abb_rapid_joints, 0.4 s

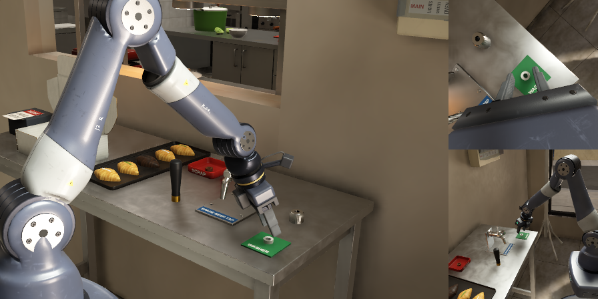R joints 28 33 99 -13 24 -154, 482 -252 45, 31 -27 -91, -68 -73 -1, 40. Torso joints 483. Base. Camera -499 -627 576, 85 42 -33, 46 -89 3
MoveAbsJ [28.4,33.3,99.3,-13.3,24.3,-154.1], vmax, fine, tool0;
g_MoveTo 40.4;
Set_torso [483.4];
Set_base [0.0,0.0,0.0];

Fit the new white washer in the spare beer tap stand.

MoveAbsJ [28.2,36.1,100.4,-15.7,20.7,-151.4], vmax, fine, tool0;
Set_base [0.0,-0.1,0.0];
